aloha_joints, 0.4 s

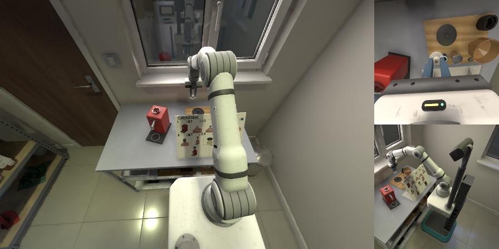R joints -6 45 73 0 62 6, 711 66 1037, 0 0 -100, 0 -100 0, 17. Torso joints 575. Base. Camera -1 146 1600, 62 -3 -78, -5 -100 0
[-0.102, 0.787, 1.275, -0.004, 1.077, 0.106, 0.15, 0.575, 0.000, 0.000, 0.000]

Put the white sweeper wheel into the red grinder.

[-0.248, 0.688, 1.351, -0.001, 1.104, 0.250, 0.10, 0.575, 0.000, 0.000, 0.000]
